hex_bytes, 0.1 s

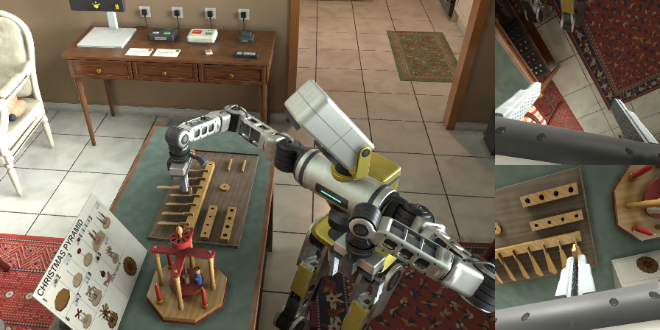R -233 1065 1300, 2 100 0, -14 1 -99, 5. L 241 946 778, 0 100 0, 69 0 -72, 110. Base. Camera 2097, -1 60 80, 100 2 0

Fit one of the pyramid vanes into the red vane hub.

81594178F800800800FF2800800800800800800000800800800
